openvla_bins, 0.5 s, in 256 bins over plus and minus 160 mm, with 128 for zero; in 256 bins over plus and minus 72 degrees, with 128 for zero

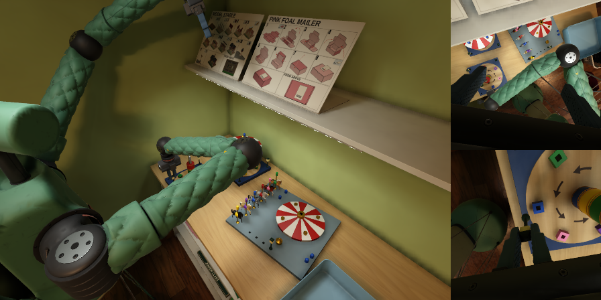R -291 147 1268, 4 82 57, 79 -37 48, 16. L -63 -422 833, 36 83 43, 5 44 -89, 110. Base. Camera 968, -4 -82 -58

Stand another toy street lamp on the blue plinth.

82 94 192 128 129 129 0 128 128 128 128 128 128 255 128 128 128
